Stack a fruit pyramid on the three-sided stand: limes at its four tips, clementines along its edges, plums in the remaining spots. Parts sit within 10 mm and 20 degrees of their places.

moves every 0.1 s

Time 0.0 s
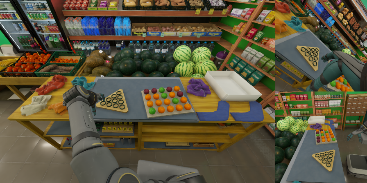C544 R448617339500600500514500599081t513490603i518589604m503590605e492577249

R501499501
B504503502
B512509507
B525519513
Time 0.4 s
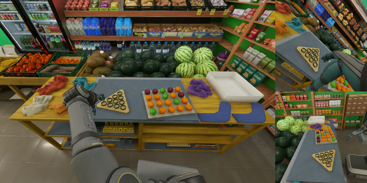C543 R447615342500600500513500599081t513490603i518589604m503590605e493576252

B536528519
B545535524
R500501501 B548538527
B549538527
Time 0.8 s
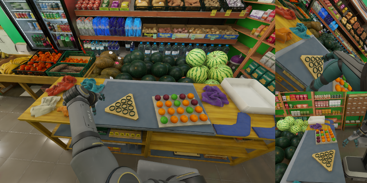C543 R448615347500600500514500599081t513490603i518589604m503590605e494575255

B545535525
B538529521
B527521515
B515511508
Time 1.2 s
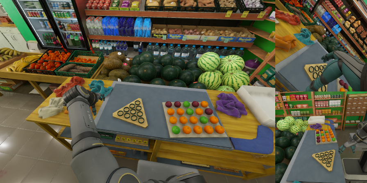C544 R446617339500600500514500599081t513490603i518589604m503590605e490577247

hold
hold
hold
hold
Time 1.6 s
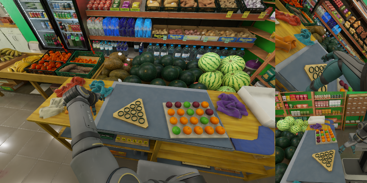C545 R452614338500600500515500599081t513490603i518589604m503590605e495574247

hold
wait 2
R501501501
R501506501e500507500
R501514501e500514500
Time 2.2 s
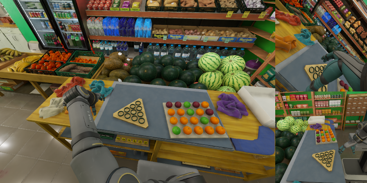C543 R446618339500600500515500599081t513490603i518589604m503590605e490577248

R501522500e500522500
R501530500e499528499
R501533500e499530499
R502533501e499531499
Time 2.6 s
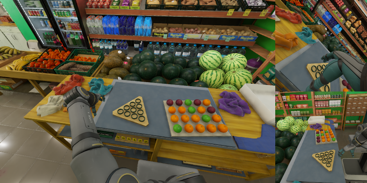C543 R447618342500600500514500599081t513490603i518589604m503590605e490576251

R502531501e500530500
R502530501e500531500
R501530501e500531500
R501530500e500531500
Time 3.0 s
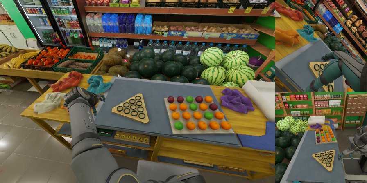C543 R445612347500600500514500599081t513490603i518589604m503590605e489571256

R501531500e500531500
R501530500e500531500
R501530501e500531500
R501529501e500531501
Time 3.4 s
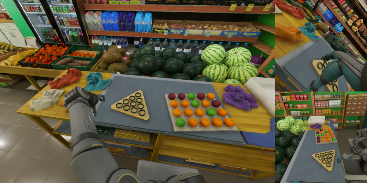C544 R444618341500600500514500599081t513490603i518589604m503590605e488576250

R501530501e500531501
R501529501e500531501
R501525500e500530501
R501518500e501524501
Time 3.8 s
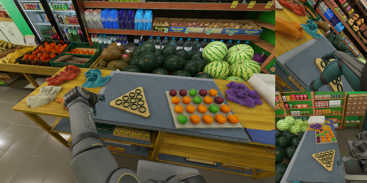C544 R446613339500600500514500599081t513490603i518589604m503590605e490572248

hold
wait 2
R501500501
hold
hold
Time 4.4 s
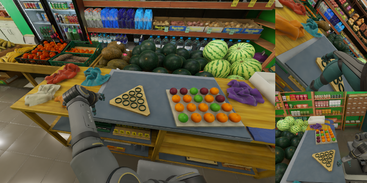C544 R447613341500600500514500599081t513490603i518589604m503590605e491574250

hold
R507500503t500504501i500496501m500496500
R515499506m500495500
R528498511500501500500t500504501i500494501m500495500
R540497516500502500500t500503500i500498500m500499500
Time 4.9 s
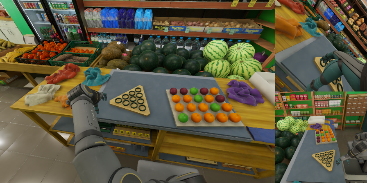C544 R451613343500600500514500599077t513494604i518583606m503585605e492572250

R553496522500504500500t500509501i500496501m500498500
R563496526501505500500t500502500i500499500m500498500
R569496528501506500500t500505501i500496500m500497500
R572496529501507500500t500498499i500501499
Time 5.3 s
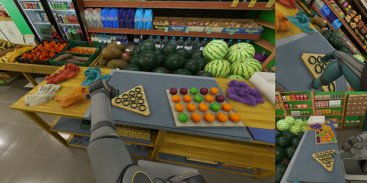C544 R469612350500600501519499598069t513499605i518580606m503582605e496568250

R573496529501507499500m500499500
R574497530501508499500i500502500
R574497530501508499500t500498500
R574497530501508500500
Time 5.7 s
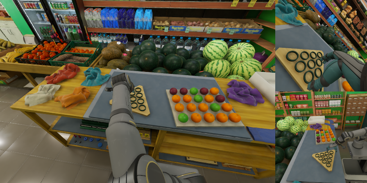C544 R491611359501600502527498596073t513497604i518582605m503582605e500564254

R573497529501508500500
R573498529501509500500
R573499529501509499500
R574499530501509499500
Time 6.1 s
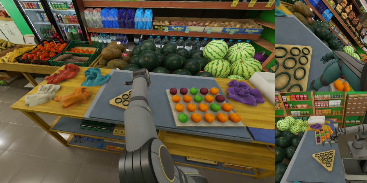C544 R512610368501600502535497594073t513496604i518582606m503582605e505561262

R574500530501508499500
R574500530501508499500
R573501529502508500500
R573502529502508500500
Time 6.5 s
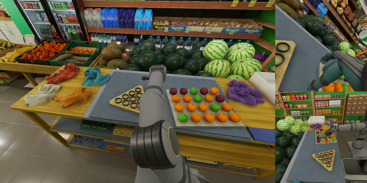C543 R530611377502600503542497591073t513496604i518582606m503582605e509561274

R573503529502507500500
R572506529501507500500
R567509527501506500500
R560512524501505500500
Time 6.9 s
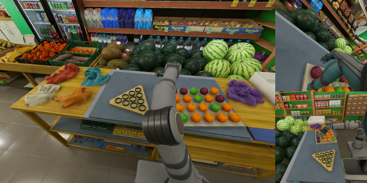C543 R553613387502600504549496587073t513496604i518582606m503582605e515563286

R546514518
R532515513
R518511507
hold
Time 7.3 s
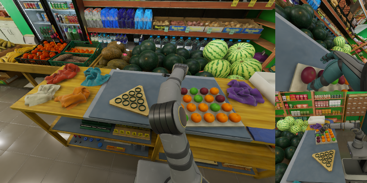C543 R563617391502600504550495586073t513496604i518582606m503582605e520566293

R504503501500501500500
hold
hold
hold
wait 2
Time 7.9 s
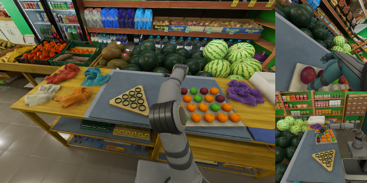C543 R563618391502600504551495586073t513496604i518582606m503582605e520566294

R500519501t500505500i500496500m500495500
R501536501
R501543501t500505500i500496500m500495500
R502537501t500505500i500496500m500495500
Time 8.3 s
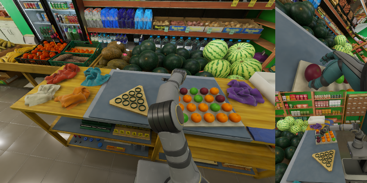C543 R563625392502600504551495586064t513501605i518578606m504577605e520568295

R501524500t500505500i500496500m500495500
R501513500t500505500i500496500m500495500
R500506500t500505500i500496500m500495500
Rt499500500i500496500m500495500
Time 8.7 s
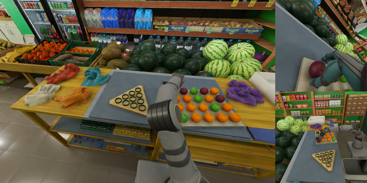C543 R563631392502600504551495586053t513506604i518572606m504571605e519569296

Rt500499500i500496500m500495500
Ri500496500m500501500
Rt500501500i500501500m500499500
Rt500506500i500498500m500498500
Rt500510500i500495500m500496500
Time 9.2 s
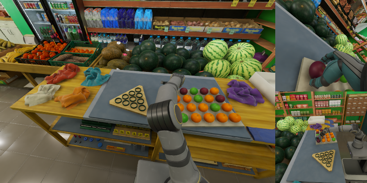C543 R563632392502600504551495586052t513506604i518571606m504570605e519569296

Rt501512499i500493499m500496499
R501498500m500496499
R500492500t501512499i500493499m500494499
R498483499
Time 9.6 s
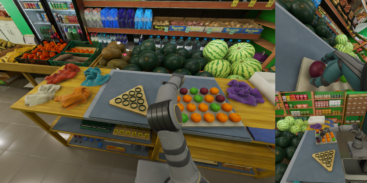C543 R563631392502600504551495586048t513508604i518569605m503569605e519569296

R490471498500498500500
R478462495500495500500t500511499
R462459492500493500500
R447462488500490500500
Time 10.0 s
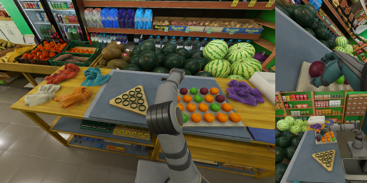C543 R558622391502600504548495588048t513508604i518569605m503568605e518566292

R435470486500489500500
R429478484500487500500e485487466
R425487484500486500500e486489468
R424493483500486500500
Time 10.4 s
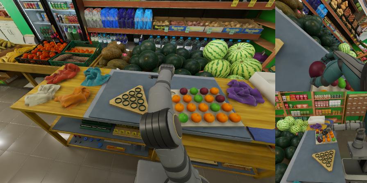C543 R538614386502600505537495593048t513508604i518569605m503568605e513562282

R423498483500485500500
R424503483500486500500
R424508483500486500500
R425512484499487500500
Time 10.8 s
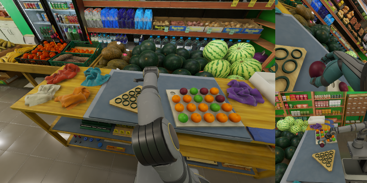C543 R515615381502600506523494597048t513508604i518569605m503568605e508561275

R430517485499488501500
R438520486500490501500
R452524489500493501500
R466527492
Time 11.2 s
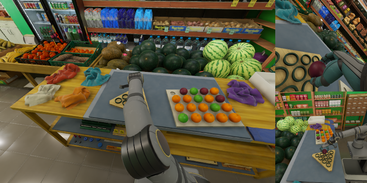C544 R499618376501600505513495599048t513508604i518569605m503568605e504563269

R480525496
R491521498500499500500
R497513499
R500507500
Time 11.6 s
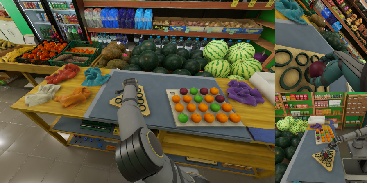C544 R492626374501600505510495599048t513508604i518569605m503568605e502565269

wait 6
R502499500
hold
hold
hold
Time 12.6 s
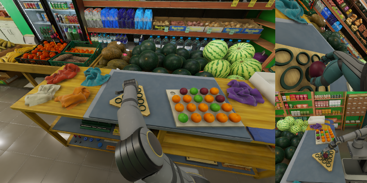C544 R492627374501600505510495599048t513508604i518569605m503568605e502565269

R502501500t499508500i500495500m500496499
R502502500t500503500i500498500m500499500
Rt500499500i500501500m500501500
Ri500502500m500502500
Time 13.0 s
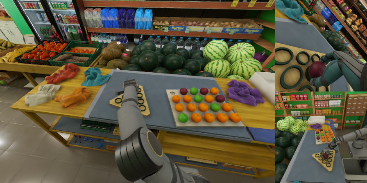C544 R492628374501600505510495599051t513506604i518570605m503569605e501565269

R501500500t500499500i500502500m500502500
R501499500t500498500i500502500m500502500
R501494500t500495500i500505500m500506500
R502488499t500489500i500511500m500511500
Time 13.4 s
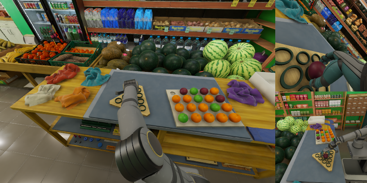C544 R492627374501600505510495599059t513503604i518574605m503574605e502565269

R510479496500498500500t500492500
R521472493500495500500t500496500
R538469489500490500500
R551470485500485500500
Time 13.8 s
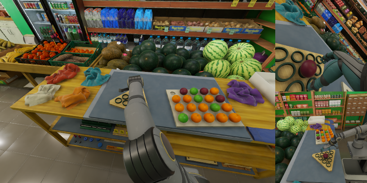C544 R496620373501600506506494600073t513496604i518582605m503581605e506561267

R562475482499481500500
R567481480499478500500
R567486480499476500500
R567489480500475500500
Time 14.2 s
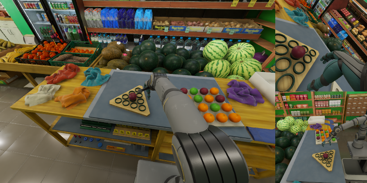C543 R516614368499600505482495598073t513496605i518582605m503582605e527551265

R566491480500474500500e580491489
R565493480500474500500e572499489
R565494481500474500500
R566496480500475500500
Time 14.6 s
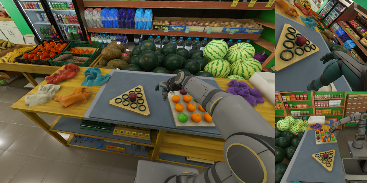C543 R535612362498600505457494590073t513496605i518582605m503582605e550549262

R569499480500475500500
R570504480499476500500
R565509481499479500500
R557514484499483500500
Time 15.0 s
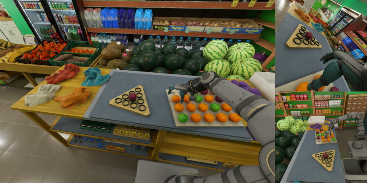C543 R553612357497600505438494579073t513496605i518582605m503582605e568554260

R543517488499488500500
R528517493
R515513496
hold
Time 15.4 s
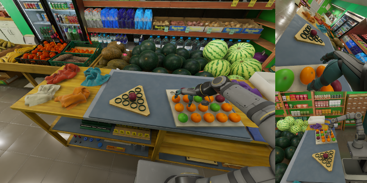C543 R564617354496600504431495572073t513496605i518582605m503582605e577558259

R503503499500499500500
R501501500
hold
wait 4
R499500501
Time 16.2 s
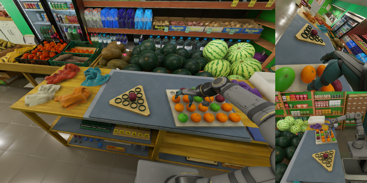C543 R564618354496600504430495571073t513496605i518582605m503582605e577559259

hold
hold
R500500500
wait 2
R499519501t500503500i500497500m500497500
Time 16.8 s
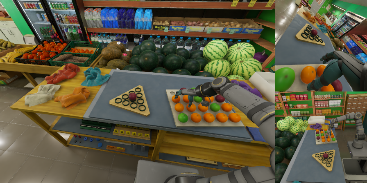C543 R564618354496600504430495571073t513496605i518582605m503581605e577558259

R498537501t500505500i500494500m500495500
R498544501m500495500
R499538501t500504500i500495500m500495500
R499524501500501499500t500504500i500494500m500495500
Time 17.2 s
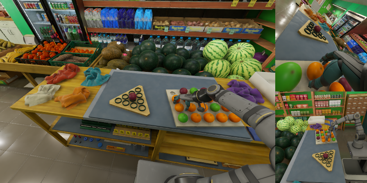C543 R564629354496600503430495571061t513502605i518575605m503575605e581561261

R499513501t500504500i500494500m500495500
Rt500504500i500495500m500495500
Rt500504500i500495500m500495500
Rt500504500i499500500m500495500
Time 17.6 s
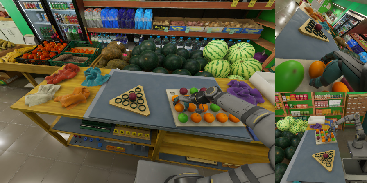C543 R563631354497600504431495572052t513506605i518570605m503570605e581561262

Rt500501500i500499500m500499500
Rt500505500i500496500
Rt500509500i500493500m500498499
R500499500t500511499i500492499m500496499
R500493500t500511499i500491499m500495499
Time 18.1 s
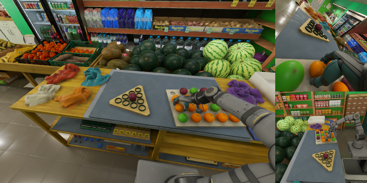C543 R563632354497600504431495572050t513507605i518569605m503570605e581561262

R498484501
R492472505500501500500
R483463509500503500500
R469460516500505500500
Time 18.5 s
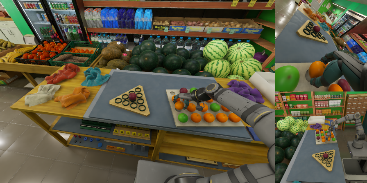C543 R562625355497600504431495572049t512507604i518569605m503569605e578559262

R455463522500507500500
R444470528500509501500
R438478531500510501500
R435486533501511501500
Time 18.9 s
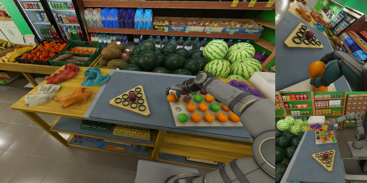C543 R550616361497600503436496577049t512507604i518569605m503569605e569555266

R433492533501512500500
R433498533501512500500
R433502533501512500500
R433507533501511500500
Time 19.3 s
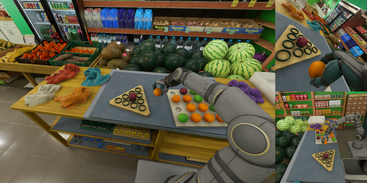C543 R528614372497600504447496585049t512507604i518569605m503569605e560554274

R434512532501511500500t502511500i499493500
R439517530501509500500
R446522526501508500500
R459526520
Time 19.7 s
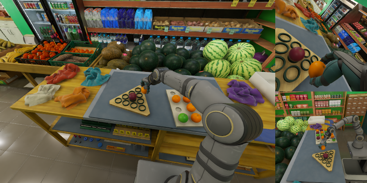C543 R509618381498600504456495590049t514508605i518569605m503569605e552557285

R471529514
R484526508500502500500
R493522504t499511499i500492499
R498514502
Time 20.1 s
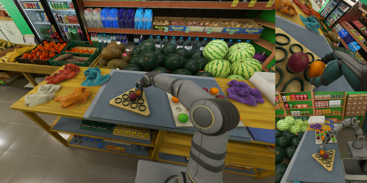C543 R502626385498600504459495591049t514508605i518569605m503569605e548560291

hold
hold
hold
hold
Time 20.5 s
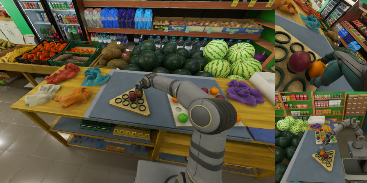C543 R501628385498600504459495591048t512507605i518568605m503569605e548560292

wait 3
R501499499
hold
hold
R501499500
hold
hold
R501500500t501506500i500496500m500498500
R501501501t501500500i500499500m500499500
Rt500499500i500501500m500501500
R500501501t500499500i500502500m500502500
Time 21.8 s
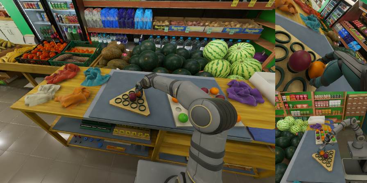C543 R501628385498600504459495591051t513505605i518569605m503569605e548560292

Rt499499500i500502500m500503500
R500499500t499498500i500503500m500503500
R501494499t500492500i500509500m500509500
R503488499t500490500i500511500m500510500
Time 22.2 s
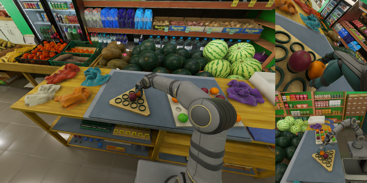C543 R501628385498600504459495591059t512502605i518574606m503574605e548560292

R513480499501501500500t500494500
R527475500501504500500t500499500
R545474500501507500500
R560476501501511500500
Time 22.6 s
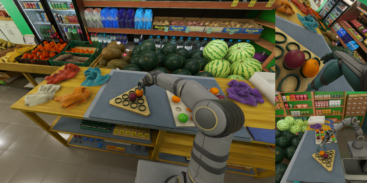C543 R507622385498600505462494592073t512497605i518582605m503581605e549558289

R571480501502514500500
R575483501502516499500
R578486501503518499500
R578488501503519499500
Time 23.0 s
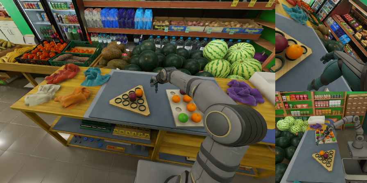C543 R528617386499600508476492597072t512497605i518582605m503581605e553555282

R579490501503521499500
R579491501503521500500
R579493501503522499500
R579493502503522499500
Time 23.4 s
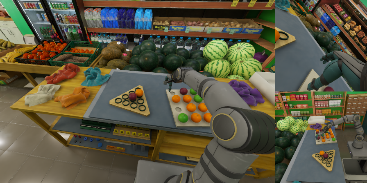C543 R549614386501599510494490599072t512497605i518582605m503581605e555554278

R579494502503523499500e511502500
R579495502503523499500
R579496502503523499500
R579497501503523499500
